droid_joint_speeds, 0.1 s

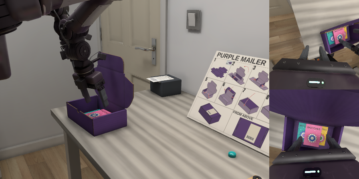R joints 104 10 -118 107 -62 -12 -4, 444 -1 924, 29 1 -96, 16 -99 4, 85. L joints 89 56 -91 106 -75 4 -68, 487 195 983, 8 -25 -97, -48 -86 18, 36. Torso joints 771. Base. Camera -92 -834 1269, 63 72 -30, 75 -66 -2

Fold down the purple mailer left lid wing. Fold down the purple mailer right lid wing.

[0.56, 0.63, 0.06, 0.48, 0.05, 0.67, -1.32, 0.59, 0.90, -0.47, -0.91, -0.23, 0.14, 0.54, -0.71, 0.67, -0.018, 0.000, 0.000, 0.00]
